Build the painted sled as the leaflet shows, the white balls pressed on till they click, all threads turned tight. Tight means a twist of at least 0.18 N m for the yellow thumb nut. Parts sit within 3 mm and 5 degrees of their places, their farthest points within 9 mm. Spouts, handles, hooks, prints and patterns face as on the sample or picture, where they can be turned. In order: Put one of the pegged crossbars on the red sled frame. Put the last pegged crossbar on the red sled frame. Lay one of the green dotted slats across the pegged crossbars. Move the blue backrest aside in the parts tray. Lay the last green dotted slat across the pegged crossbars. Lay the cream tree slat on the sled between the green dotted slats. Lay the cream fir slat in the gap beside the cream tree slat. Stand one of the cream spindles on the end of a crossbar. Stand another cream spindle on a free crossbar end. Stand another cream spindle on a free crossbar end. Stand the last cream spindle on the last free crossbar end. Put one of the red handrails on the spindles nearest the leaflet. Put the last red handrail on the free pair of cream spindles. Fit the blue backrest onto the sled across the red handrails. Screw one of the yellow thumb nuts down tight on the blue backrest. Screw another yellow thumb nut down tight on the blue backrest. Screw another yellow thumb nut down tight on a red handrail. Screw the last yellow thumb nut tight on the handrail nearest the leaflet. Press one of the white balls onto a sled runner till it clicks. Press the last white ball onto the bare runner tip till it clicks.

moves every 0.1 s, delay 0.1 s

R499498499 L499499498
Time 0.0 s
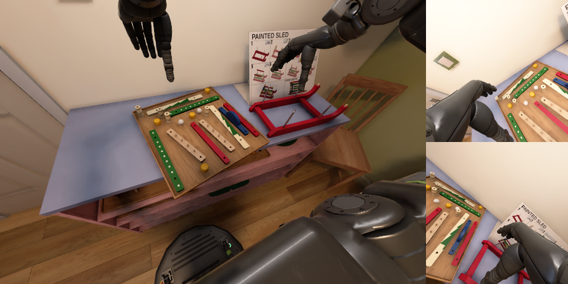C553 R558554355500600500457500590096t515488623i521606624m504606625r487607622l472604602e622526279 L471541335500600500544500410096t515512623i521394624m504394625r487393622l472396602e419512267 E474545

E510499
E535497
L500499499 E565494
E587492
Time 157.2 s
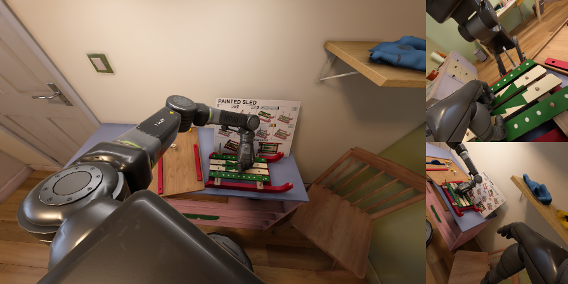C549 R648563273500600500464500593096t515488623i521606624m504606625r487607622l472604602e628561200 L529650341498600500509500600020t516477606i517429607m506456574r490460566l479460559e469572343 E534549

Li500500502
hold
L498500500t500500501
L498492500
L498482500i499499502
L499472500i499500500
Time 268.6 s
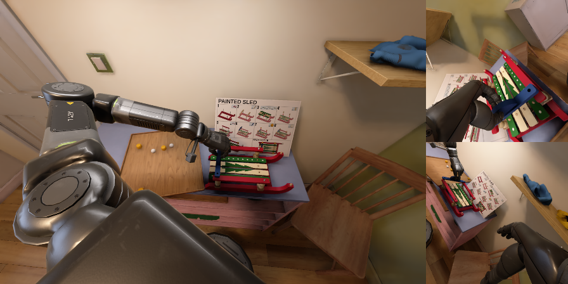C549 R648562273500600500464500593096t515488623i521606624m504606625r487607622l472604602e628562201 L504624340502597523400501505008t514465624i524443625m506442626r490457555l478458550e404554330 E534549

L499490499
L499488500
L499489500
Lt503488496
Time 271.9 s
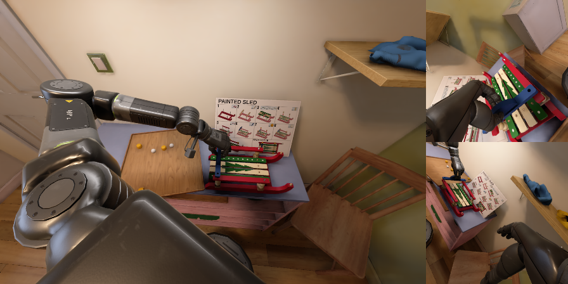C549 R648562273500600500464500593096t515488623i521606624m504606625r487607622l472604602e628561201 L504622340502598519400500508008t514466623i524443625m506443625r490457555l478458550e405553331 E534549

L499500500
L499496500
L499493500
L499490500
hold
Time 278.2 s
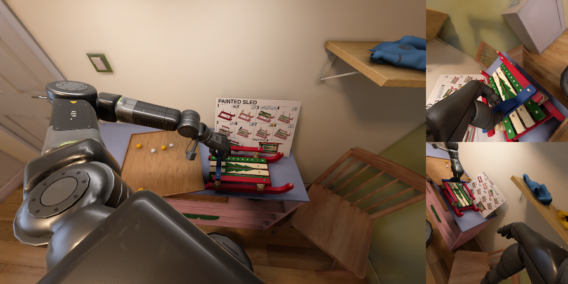C549 R648562273500600500464500593096t515488623i521606624m504606625r487607622l472604602e628561201 L504626340501598518400500509009t515466624i523442625m506442625r490457555l478458550e406554331 E534549

hold
hold
L499501499
L499502499
L499502499
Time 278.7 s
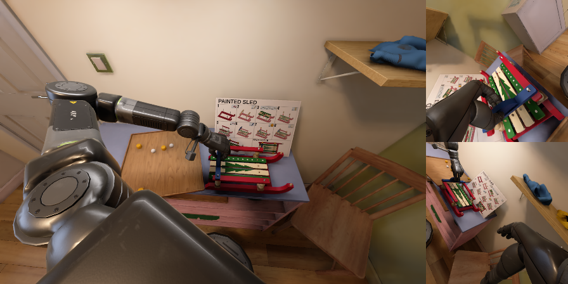C549 R648562273500600500464500593096t515488623i521606624m504606625r487607622l472604602e628561201 L504627340501598518400500509009t515466624i523442625m506442625r490457555l478458550e406554331 E534549

hold
Lt500488496i500506498m500505498
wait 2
Lt500494498i499503499m500502499
L499500500t500500501i499500500m499500500
L499499500t500501500i499499500m500499500
Lt500501500i500498500m500498500
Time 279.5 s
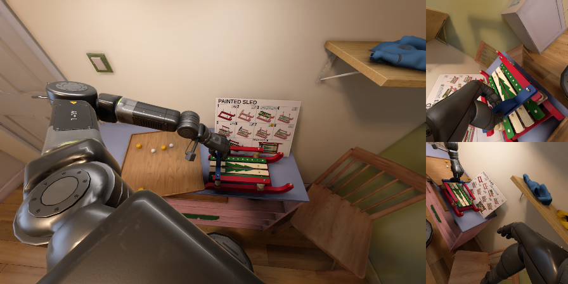C549 R648562273500600500464500593096t515488623i521606624m504606625r487607622l472604602e628561201 L504627340501598518400500508010t514467625i523442625m506442625r490457555l478458550e406555331 E534549

Lt500502499i500498500m500498500
Lt500503500i500497500m500497500
Lt500504500i500496500m500496500
L500499499m500496500r500502504l501502504
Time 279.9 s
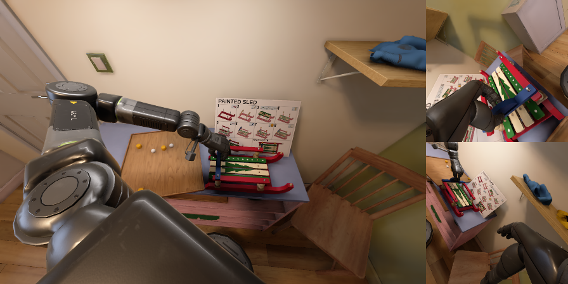C549 R648562273500600500464500593096t515488623i521606624m504606625r487607622l472604602e628561201 L504627340501598518400500508016t514469624i523439625m506439625r490457555l478458550e406554331 E534549

Lt501501500i501498500l500501503
Lt501500500i501499500r500502507l501502506
Ll500501503
Li500499500r500500503l501502503
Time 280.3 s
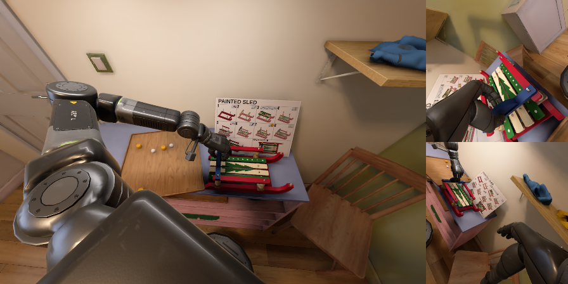C549 R648562273500600500464500593096t515488623i521606624m504606625r487607622l472604602e628561201 L504627340501598518400500508020t515471624i524436625m506436625r490459561l478460555e406554331 E534549

Lr500500502l501501503
Lr500500502l501500502e496509497
Lr500500502e496515496
Lr500500502l500500501e497515496
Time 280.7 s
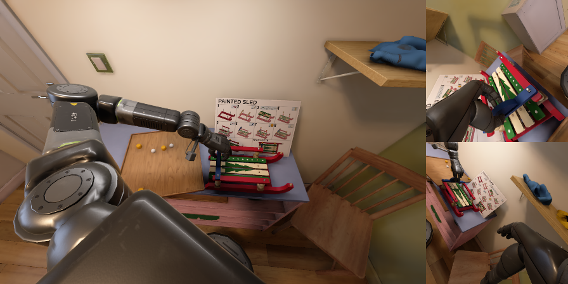C549 R648562273500600500464500593096t515488623i521606624m504606625r487607622l472604602e628561201 L504627340501598518400500508021t515471624i524435625m506436625r490459564l479461558e405556331 E534549

Ll500500501e497514496
Lr500501501e498513496
L499499500e497512496
Le498513496
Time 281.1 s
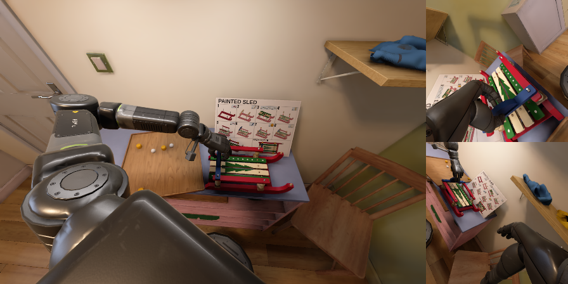C549 R648562273500600500464500593096t515488623i521606624m504606625r487607622l472604602e628561201 L504627340501598518400500509021t515471624i524435625m506436625r490460566l479461559e404562329 E534549

Le499513496
Le498514495
Le499515495
Le499516495
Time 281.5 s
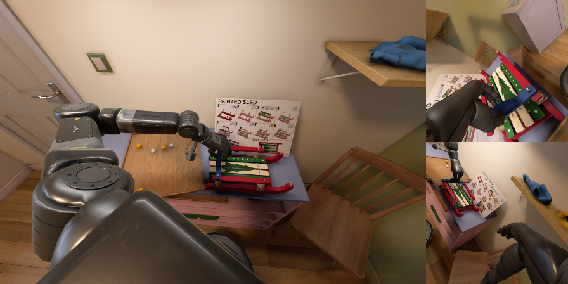C549 R648562273500600500464500593096t515488623i521606624m504606625r487607622l472604602e628561201 L504627340501598518400500508021t515471624i524435625m506436625r490460566l479461559e403567327 E534549

Le499515495
Le500517494
Le500519493
Le501521492
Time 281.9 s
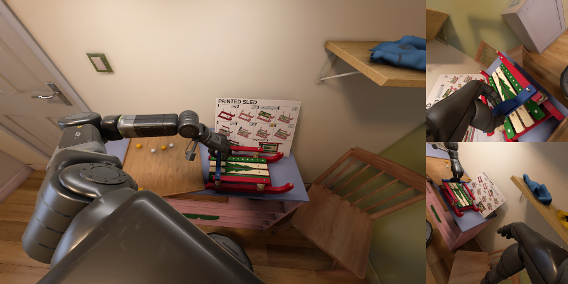C549 R648562273500600500464500593096t515488623i521606624m504606625r487607622l472604602e628561201 L504627340501598518400500509021t515471624i524435625m506436625r490460566l479461559e403574325 E534549

Le502523491
Le503525490
Le504523491
hold
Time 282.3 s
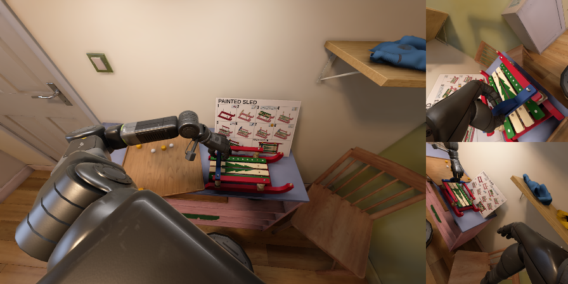C549 R648562273500600500464500593096t515488623i521606624m504606625r487607622l472604602e628561201 L504627340502598518400500508021t515471624i524435625m506436625r490460566l479461559e403583321 E534549

hold
hold
L499489501t500505500i500495500m500495500
L497478504500498500500
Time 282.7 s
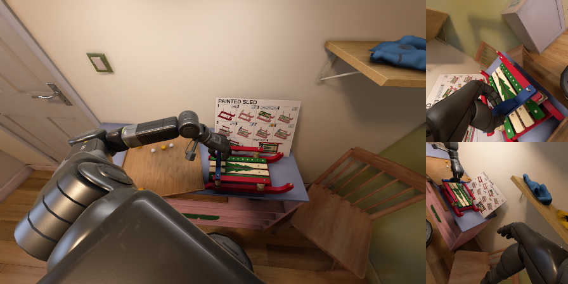C549 R648562273500600500464500593096t515488623i521606624m504606625r487607622l472604602e628561201 L504627340501598518400500509021t515471624i524435625m506436625r490460566l479461559e404586320 E534549

L490474516500489500500i500496500
L483479527499478500500
L478489536498471500500
L477499539497468499500
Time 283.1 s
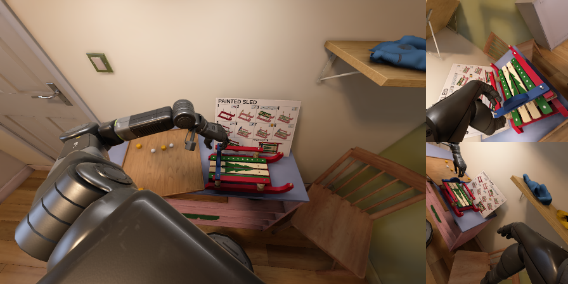C549 R648562273500600500464500593096t515488623i521606624m504606625r487607622l472604602e628561201 L499617348498598517401500488030t515476624i524431625m506431625r490460566l479461559e402581321 E534549

L477506539497467499500
L478508536498467499500
L480509534499467499500
L481510533499467499500
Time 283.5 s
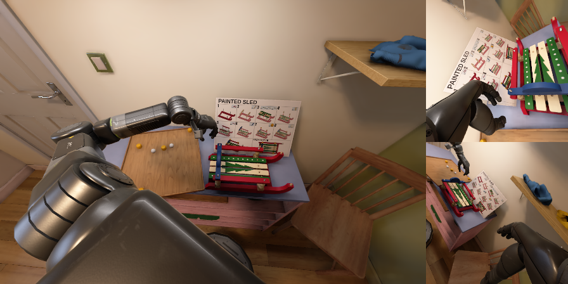C549 R648562273500600500464500593096t515488623i521606624m504606625r487607622l472604602e628561201 L489620363493599510417500444030t515476624i524431625m506431625r490460566l479461559e399579319 E534549

L481510532499467498500
L481510531499467498500
L481510531499468498500
L482510531499468498500
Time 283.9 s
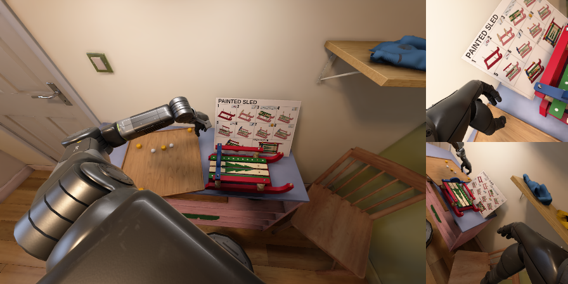C549 R648562273500600500464500593096t515488623i521606624m504606625r487607622l472604602e628561201 L481625377492600504453500412030t515476624i524430625m506431625r490460566l479461559e402584319 E534549

L481511531499467498500
L481511531500467498500
L480511531501467498500
L480511533501467498500
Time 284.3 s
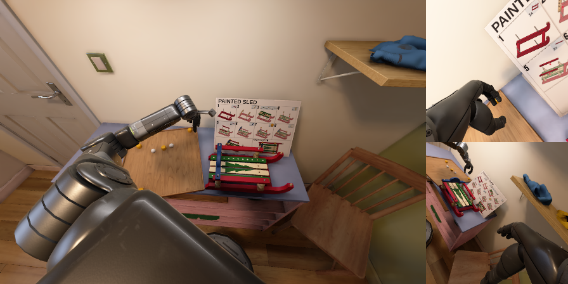C549 R648562273500600500464500593096t515488623i521606624m504606625r487607622l472604602e628561200 L473629390495600500498500400030t515476624i524430625m506431625r490460566l479461559e409592321 E534549

L479513534501467498500
L478515535501468498500
L478518535501469498500
L480520532501472499500
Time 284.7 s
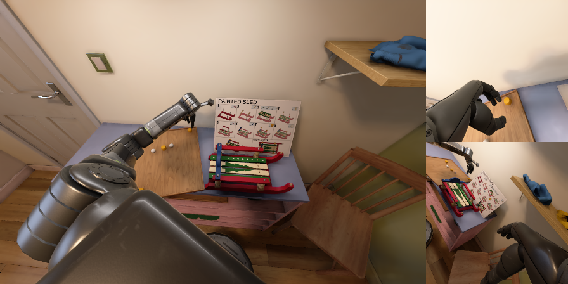C549 R648562273500600500464500593096t515488623i521606624m504606625r487607622l472604602e628561200 L464635404499600499544499410030t515476624i524430625m506431625r490460566l479461559e420598324 E534549

L485522524502479499500
L490522515502487500500
L495518507501494500500
L499512502
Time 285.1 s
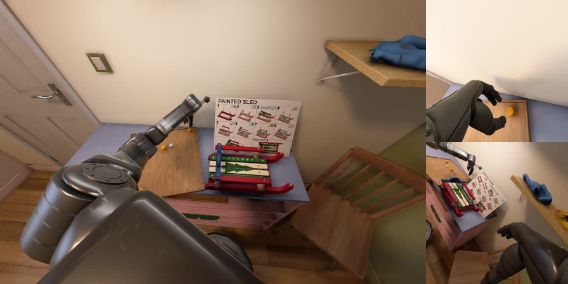C549 R648562273500600500464500593096t515488623i521606624m504606625r487607622l472604602e628561200 L459645413500600500566500425030t515476624i524430625m506431625r490460566l479461559e431600327 E534549

L500506500
L500503499
hold
hold
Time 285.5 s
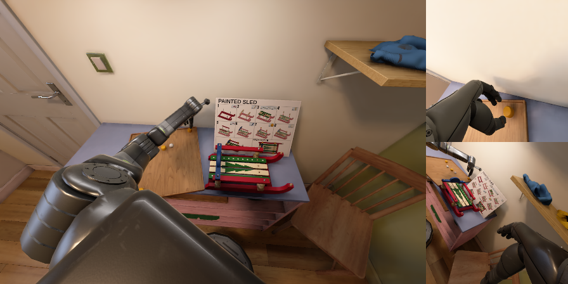C549 R648562273500600500464500593096t515488623i521606624m504606625r487607622l472604602e628561200 L459648413500600500567500426030t515476624i524430625m506431625r490460566l479461559e433601327 E534549

hold
L500503500
L500508499
L500513499
L500514499
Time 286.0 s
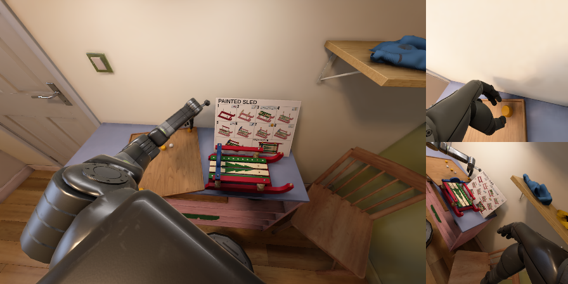C549 R648562273500600500464500593096t515488623i521606624m504606625r487607622l472604602e628561200 L459650413500600500567500426030t515476624i524430625m506431625r490460566l479461559e433601327 E534549

L499514499
L499513500
L499511499
L500508499
